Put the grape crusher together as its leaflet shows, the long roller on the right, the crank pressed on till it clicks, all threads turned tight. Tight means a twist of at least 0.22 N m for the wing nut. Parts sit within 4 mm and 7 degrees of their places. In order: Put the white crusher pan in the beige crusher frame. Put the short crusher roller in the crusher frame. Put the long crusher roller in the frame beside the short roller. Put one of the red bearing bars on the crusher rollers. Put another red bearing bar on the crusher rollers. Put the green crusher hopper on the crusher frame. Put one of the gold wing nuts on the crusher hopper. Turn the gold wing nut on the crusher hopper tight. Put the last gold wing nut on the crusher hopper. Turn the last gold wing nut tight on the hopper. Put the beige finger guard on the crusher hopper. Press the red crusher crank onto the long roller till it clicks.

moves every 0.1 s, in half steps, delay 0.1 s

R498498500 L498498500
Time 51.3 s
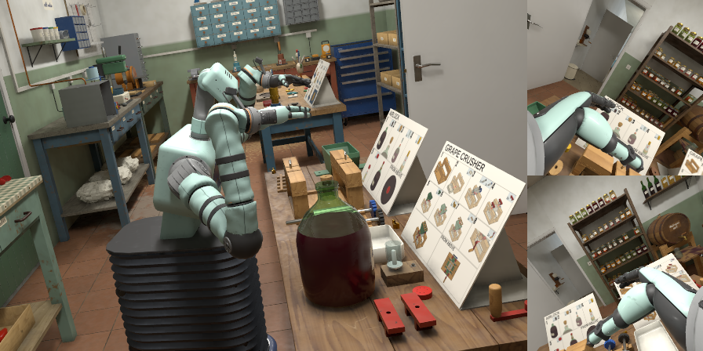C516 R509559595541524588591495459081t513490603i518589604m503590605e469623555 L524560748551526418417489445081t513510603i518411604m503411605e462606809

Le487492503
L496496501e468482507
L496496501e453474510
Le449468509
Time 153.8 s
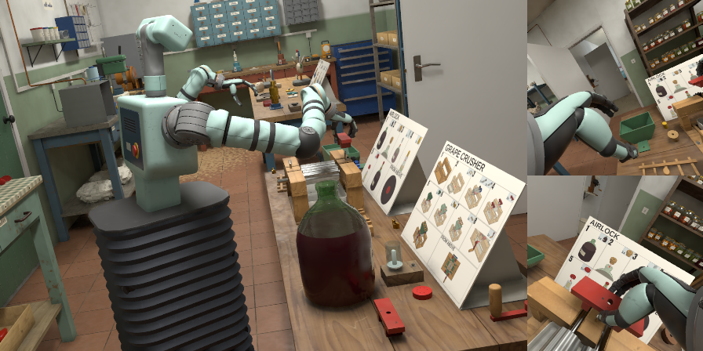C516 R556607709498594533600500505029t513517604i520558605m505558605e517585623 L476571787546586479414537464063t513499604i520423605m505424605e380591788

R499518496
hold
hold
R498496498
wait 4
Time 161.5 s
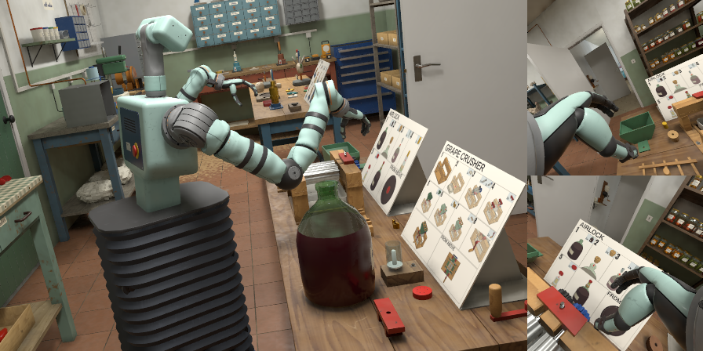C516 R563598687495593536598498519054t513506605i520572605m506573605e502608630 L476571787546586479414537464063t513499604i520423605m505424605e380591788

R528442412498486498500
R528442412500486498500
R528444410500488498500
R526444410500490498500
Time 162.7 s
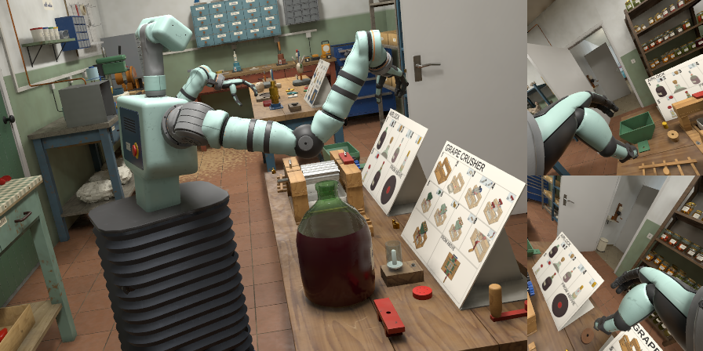C516 R581561628491594534590493543054t513506605i520573605m506573605e517579601 L476571787546586479414537465063t513499604i520423605m505424605e380591788

R519456435500498498500e506442483
R510466453
R504480474498500498500
R500492490
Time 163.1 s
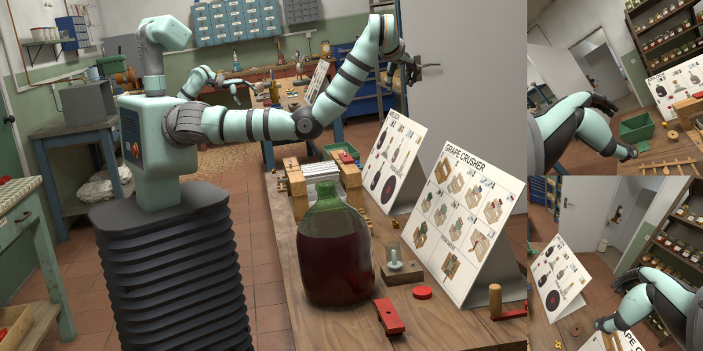C516 R585553615490594534589493545054t513506605i520573605m506573605e519566597 L476571787546586479414537465063t513499604i520423605m505424605e380591788

hold
hold
hold
hold
R496496501
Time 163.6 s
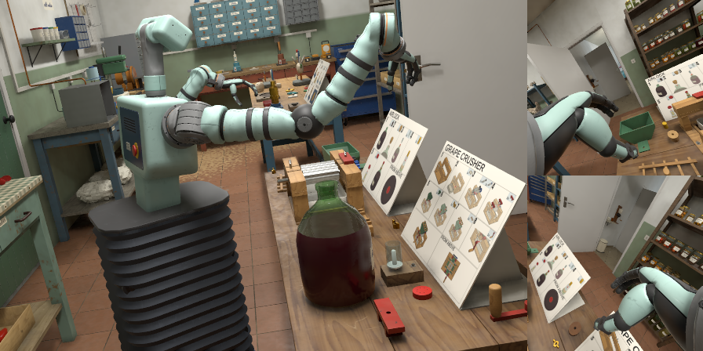C516 R586553615491594533589493545054t513506605i520573605m506573605e519565596 L476571787546586479414537465063t513499604i520423605m505424605e380591788

hold
R496498501
hold
hold
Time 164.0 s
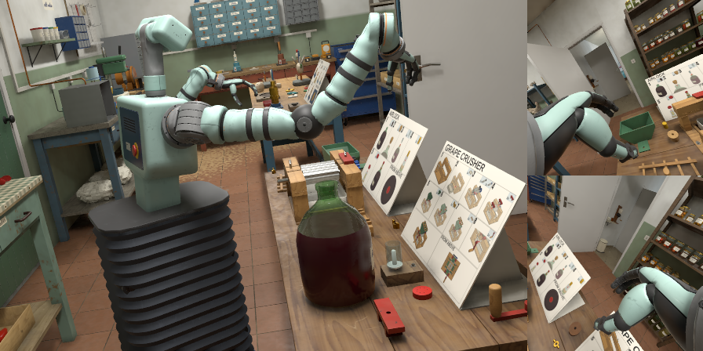C516 R585553615491594533589493545054t513506605i520573605m506573605e519565596 L476571787546586479414537465063t513499604i520423605m505424605e380591788

R496496499
B500497496
B501489484
B501479469
B501470455
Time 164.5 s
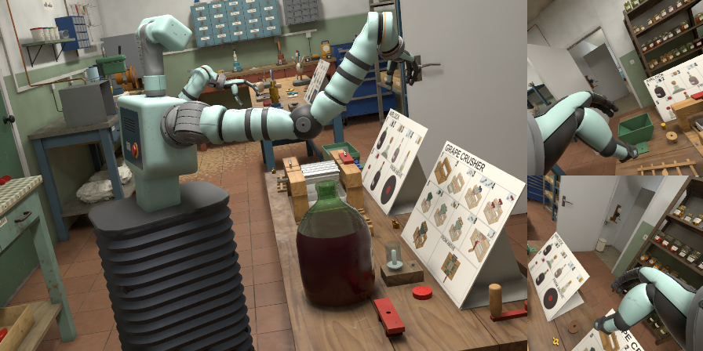C516 R584552611492594533590493543054t513506605i520573605m506573605e519566592 L479571785546586478414537466063t513499604i520423605m505424605e384591787

B501462444
B501456436
B501454433
B500455433
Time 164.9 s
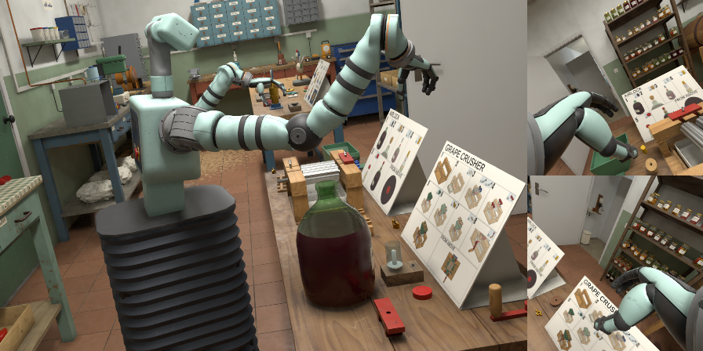C516 R582553565497594534596493528054t513506605i520573605m506573605e513565559 L507571755541586471409537481063t513499604i520423605m505424605e413591774

B500458436
B501463444
B501470456
B501479469
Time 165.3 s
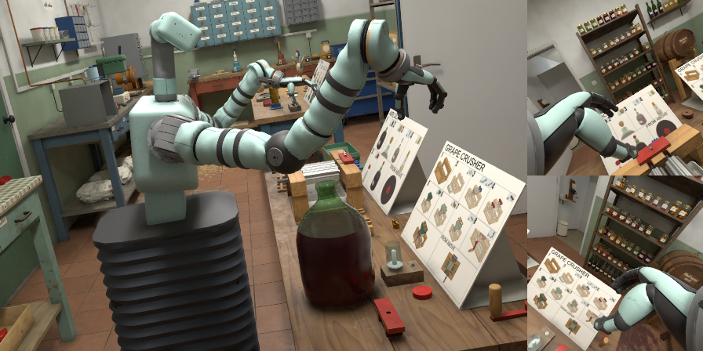C516 R569553515504594535599493509054t513506605i520573605m506573605e500566523 L531570715535586464407537499063t513499604i520423605m505424605e443591753

B500490485
hold
hold
hold
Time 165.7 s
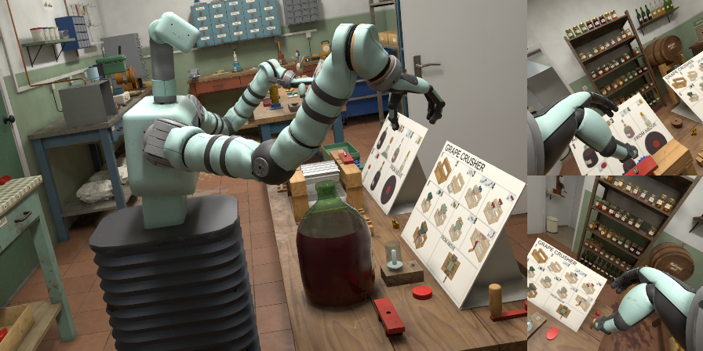C516 R563553501506594534600493503054t513506605i520573605m506573605e495566513 L537571703533586462407537505063t513499604i520423605m505424605e451591746

hold
hold
hold
hold
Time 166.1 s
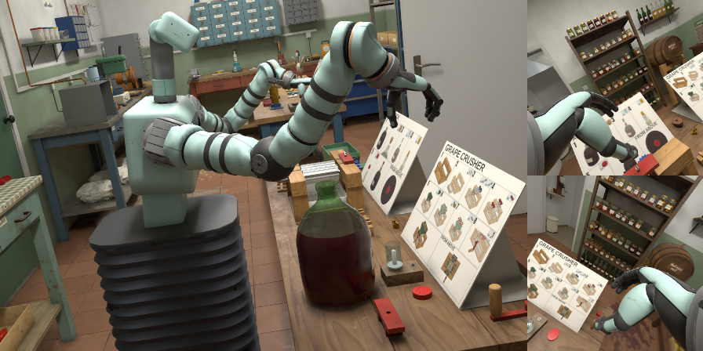C516 R563553502506594534600493503054t513506605i520573605m506573605e495566513 L537571704533586461407537504063t513499604i520423605m505424605e451591746

hold
hold
R494512501
R488532497
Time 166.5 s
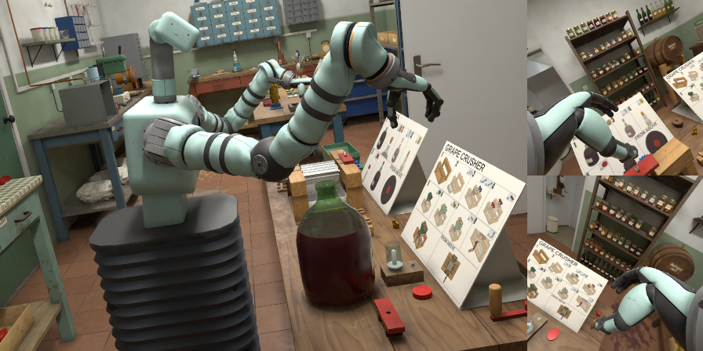C516 R563553503506594534600493503054t513506605i520573605m506573605e495566513 L537571704533586461407537504063t513499604i520423605m505424605e451591746

R482554496
R478570497
R474582498e476578505
R472590498e475582511
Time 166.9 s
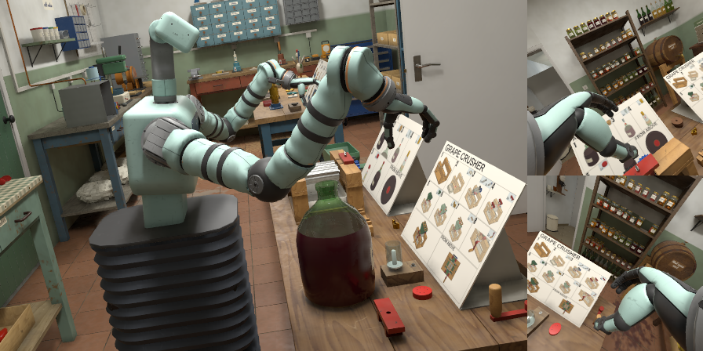C516 R560565502506594534600492503054t513506605i520573605m506573605e491577512 L537571704533586461407537504063t513499604i520423605m505424605e451591746

R474594498e470578514
R474594498e469572518
R474592498e469568522
R474592498e470566524
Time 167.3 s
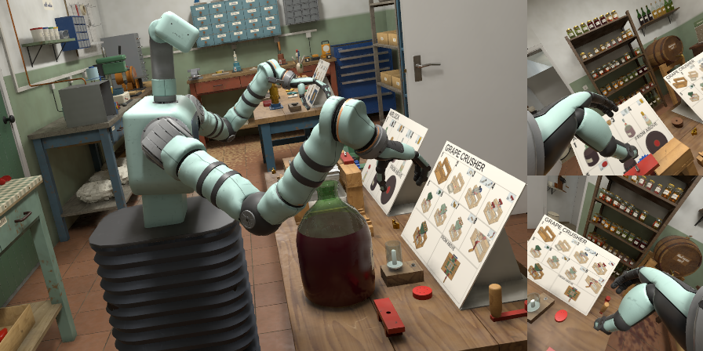C516 R554586502506594534600492503054t513506605i520573605m506573605e484596515 L537571704533586461407537504063t513499604i520423605m505424605e451591746

R474592498e470560526
R474592498e469554530
R474592498e469550530
R474592498e469546530
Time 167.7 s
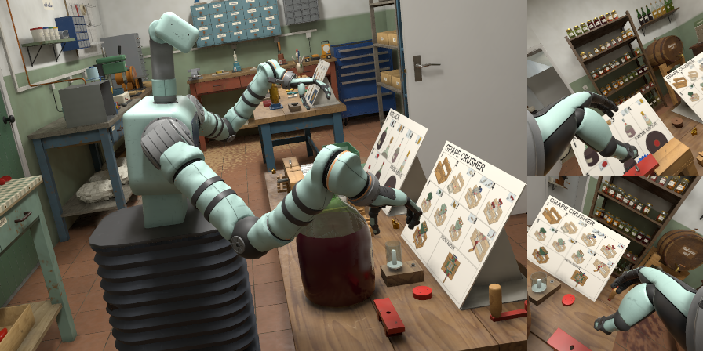C516 R549608501506594534600492503054t513506605i520573605m506573605e476610521 L537571704533586461407537504063t513499604i520423605m505424605e451591746

R474586498e471540528
R476576497
R482558498
R490536500
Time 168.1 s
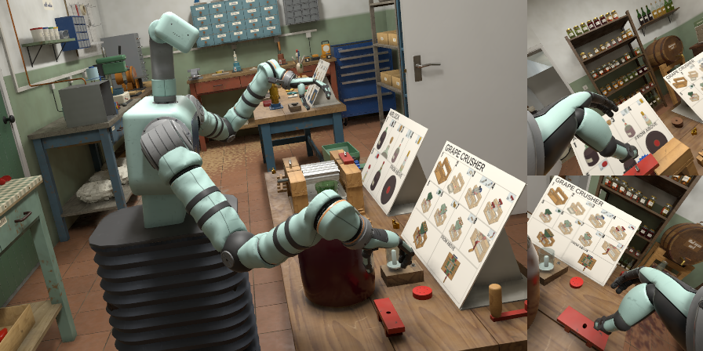C516 R544627501506594534600493503054t513506605i520573605m506573605e469619527 L537571704533586461407537504063t513499604i520423605m505424605e451591746

R494518501
hold
hold
R498496500
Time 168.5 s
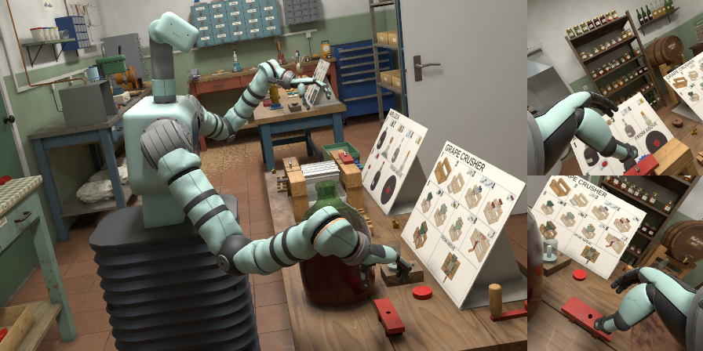C516 R542633501506594534600493503054t513506605i520573605m506573605e467621528 L537571704533586461407537504063t513499604i520423605m505424605e451591746

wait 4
R500496498
hold
hold
hold
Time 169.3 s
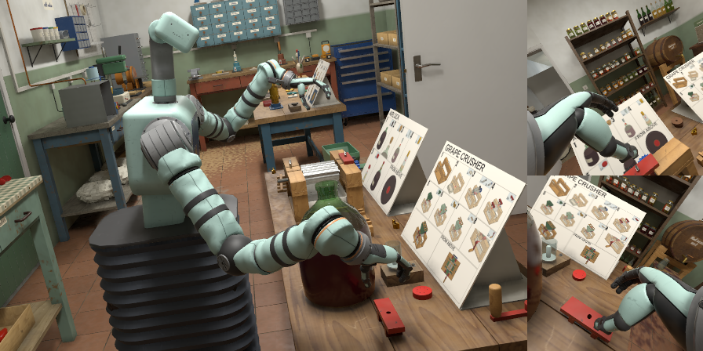C516 R542633500506594534600493503054t513506605i520573605m506573605e467621528 L537571704533586461407537504063t513499604i520423605m505424605e451591746

R498508502
R499524504
R503538507
R502548509e502508519
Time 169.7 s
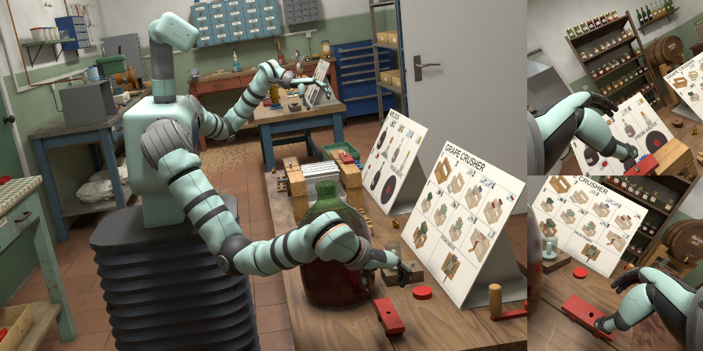C516 R543637501506594534600493503054t513506605i520573605m506573605e467621529 L537571704533586461407537504063t513499604i520423605m505424605e451591746

R500548508500498500500e500508518
R500544508e499508514
R500542508500500500500
R500538508
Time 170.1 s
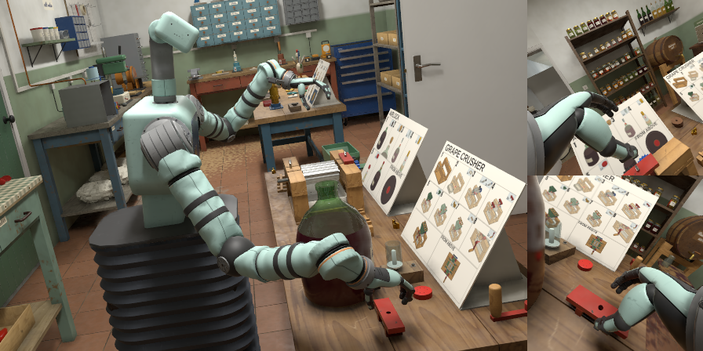C516 R543648503505594535600493504054t513506605i520573605m506573605e466623533 L537571704533586461407537504063t513499604i520423605m505424605e451591746

R499532506
R497524505
R497512503
hold
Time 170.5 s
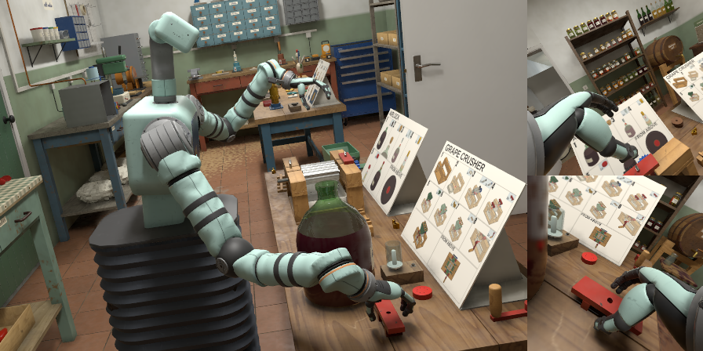C516 R544655504505594535600493504054t513506605i520573605m506573605e465625535 L537571704533586461407537504063t513499604i520423605m505424605e451591746

hold
Rt500502500i500497500m500497500
Rt500504500i500495500m500495500
Rt500504500
Rt500504500i500495500m500495500
Rt500504500i500495500m500495500
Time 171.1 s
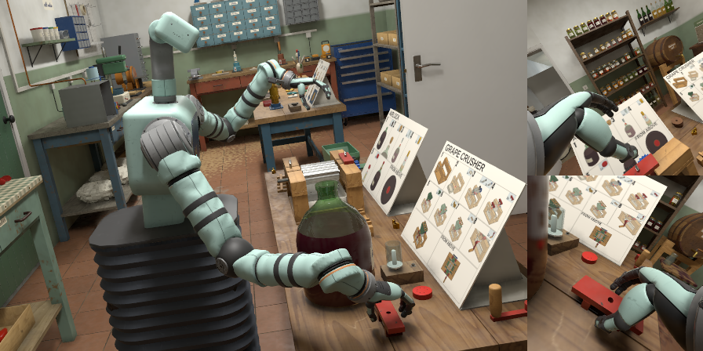C516 R544655504505594534600493504047t513509605i520569605m506569605e465625535 L537571704533586461407537504063t513499604i520423605m505424605e451591746

Rt500504500i500495500m500495500
Rt500504500i500495500m500495500
Rt500504500i500495500m500495500
Rt500504500i500495500m500495500
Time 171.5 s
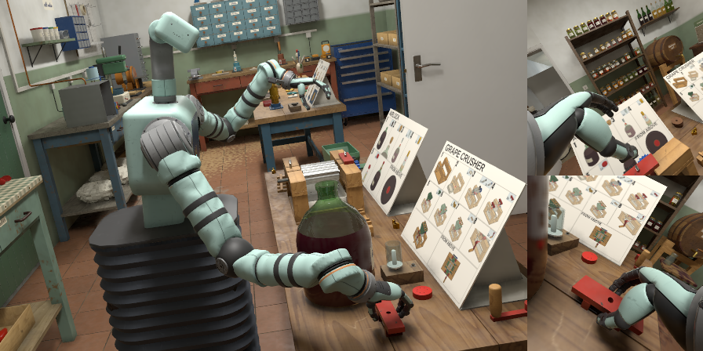C516 R544655504505594534600493504038t513513605i520563605m506563605e465625535 L537571704533586461407537504063t513499604i520423605m505424605e451591746

Rt500505500i500495500m500495500
Rt500502500i500499500m500495500
Rt500506499i499497499m500498499
Rt501512498i499494499m500495498
Rt501518496i499492498m499493497
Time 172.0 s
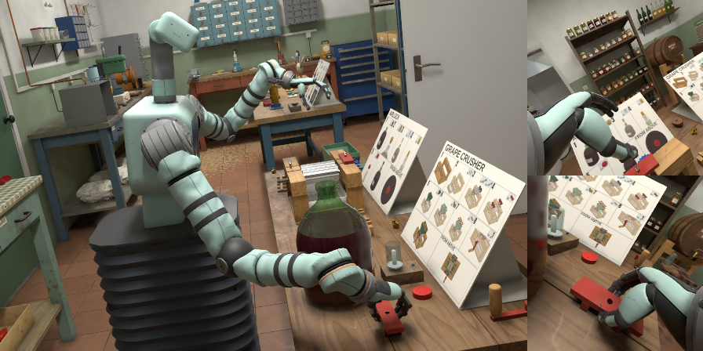C516 R544655504505594534600493504030t513516605i520559605m506559605e465625535 L537571704533586461407537504063t513499604i520423605m505424605e451591746

Rt501517496
Rt501518496i499491498m499491497
R498496500
R498488500
R498476500
R500464500
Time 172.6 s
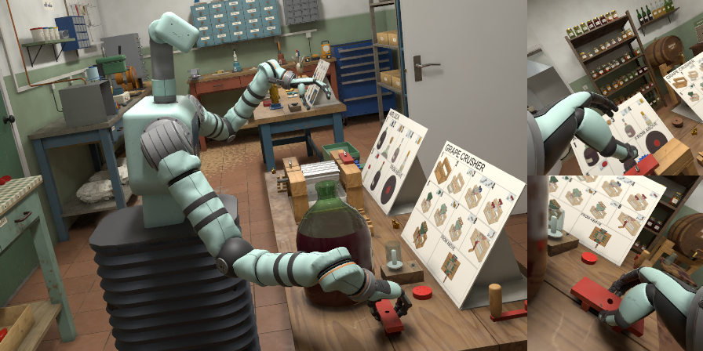C516 R544654504505594534600493504029t513517605i520558605m505558605e465625535 L537571704533586461407537504063t513499604i520423605m505424605e451591746

R500454500
R498442500
R498438500e514490493
R498450500
